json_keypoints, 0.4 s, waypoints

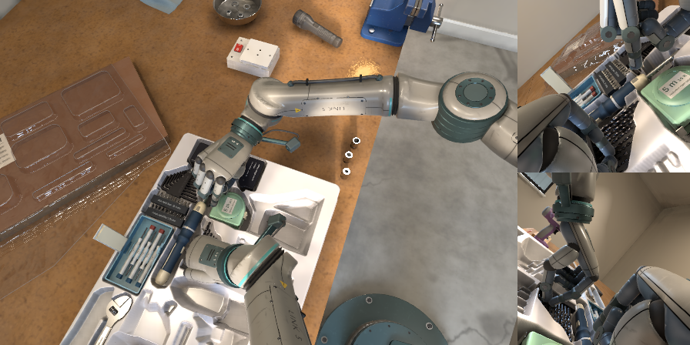R 654 10 118, 5 59 -81, 4 81 59, 0, tips 22 45 80, 18 50 119, 6 37 87, -8 32 78, -19 32 71. L 598 97 72, 3 1 -100, -98 -19 -3, 0, tips 16 -39 118, 20 -51 118, 6 -36 85, -9 -31 77, -18 -32 69. Camera 440 162 738, 25 -36 -90, -84 -54 -2
{"right": {"points": [648.2, -60.3, 214.9, 653.8, 2.0, 112.0, 654.6, 18.2, 123.8], "thumb": [21.7, 44.7, 80.1], "index": [17.7, 49.9, 119.3], "middle": [6.0, 36.7, 87.0], "ring": [-8.4, 31.6, 78.1], "little": [-19.2, 31.8, 70.6]}, "left": {"points": [595.1, 96.2, 191.9, 588.4, 95.5, 71.7, 608.1, 99.4, 72.3], "thumb": [15.6, -39.2, 118.3], "index": [19.5, -50.9, 118.2], "middle": [6.2, -35.7, 85.2], "ring": [-8.7, -31.0, 77.2], "little": [-18.2, -32.1, 69.1]}}

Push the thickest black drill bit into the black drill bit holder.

{"right": {"points": [648.8, -60.1, 214.5, 654.3, 2.2, 111.7, 655.2, 18.4, 123.4], "thumb": [22.2, 44.8, 79.5], "index": [18.2, 49.0, 119.0], "middle": [6.1, 36.7, 86.9], "ring": [-8.4, 31.6, 77.9], "little": [-18.7, 32.3, 70.6]}, "left": {"points": [601.7, 98.8, 199.1, 588.7, 97.1, 79.4, 609.1, 101.1, 78.9], "thumb": [14.6, -33.2, 121.3], "index": [16.5, -61.3, 122.1], "middle": [6.2, -36.7, 87.2], "ring": [-8.7, -31.0, 78.2], "little": [-17.8, -32.1, 70.7]}}
